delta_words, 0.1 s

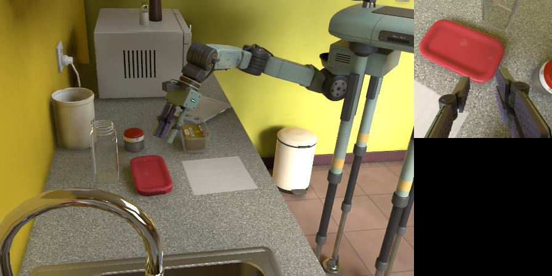R -99 556 1101, -40 84 -37, -68 0 73, 35. Camera 647, 2 46 89, 100 -4 0

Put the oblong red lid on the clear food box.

R left 18 down 7 near 28 tipnear 4 ccw 8 tipleft 3
